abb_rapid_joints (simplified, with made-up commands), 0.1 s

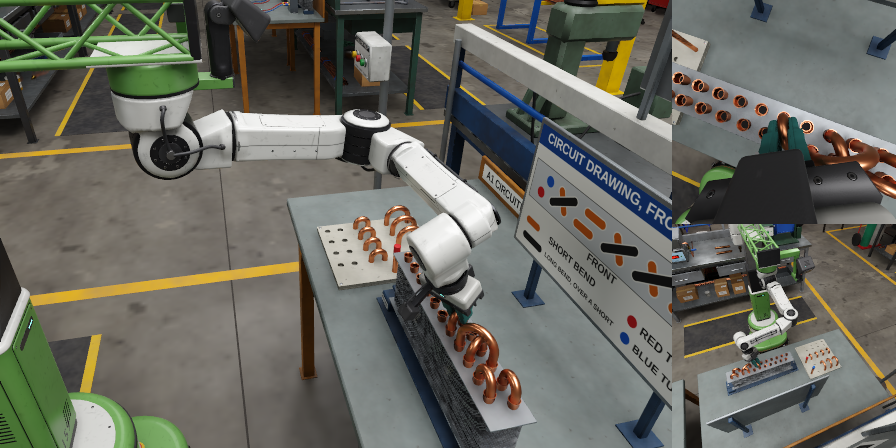R joints -10 84 91 92 -58 -99 -111, 817 -249 202, 41 23 -88, 51 -86 1, 15. Torso joints 489. Base. Camera 425 -890 856, 20 81 -55, 97 -22 2
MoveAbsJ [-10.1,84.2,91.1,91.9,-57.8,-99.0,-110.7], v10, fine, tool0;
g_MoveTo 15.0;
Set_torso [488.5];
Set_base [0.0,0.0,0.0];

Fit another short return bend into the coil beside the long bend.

MoveAbsJ [-10.1,84.0,91.3,91.8,-57.6,-98.8,-110.8], v20, fine, tool0;
g_MoveTo 30.3;
